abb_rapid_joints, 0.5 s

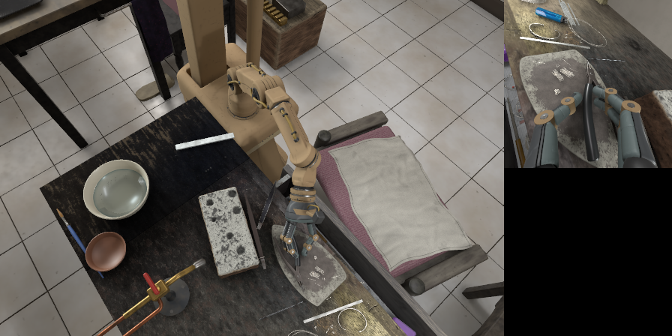R joints 16 44 51 -50 40 106, 585 -239 29, 65 -57 -51, -47 -82 32, 14, tips 0 -15 122, 10 13 123, -10 14 123. Torso joints 152. Camera 629 -445 824, -32 29 -90, 62 78 3
MoveAbsJ [16.3,44.3,51.1,-50.4,40.0,105.9], vmax, fine, tool0;
g_MoveTo 14.2;
Set_thumb [0.0,-15.0,122.4];
Set_index [9.7,13.0,122.7];
Set_middle [-9.7,14.3,123.4];
Set_torso [152.0];

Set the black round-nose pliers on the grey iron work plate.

MoveAbsJ [16.2,43.9,33.0,-43.5,59.2,84.6], vmax, fine, tool0;
g_MoveTo 38.7;
Set_thumb [0.0,-28.7,122.4];
Set_index [9.7,27.9,123.3];
Set_middle [-9.7,28.2,123.4];
